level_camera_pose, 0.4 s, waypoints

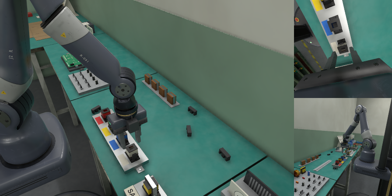R -78 534 512, 1 100 -1, 87 0 50, 43. Base. Camera 618, -3 58 82, 100 5 0
R480633378501600499587500550043 B500500500

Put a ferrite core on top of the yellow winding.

R460630409500600499580500560056
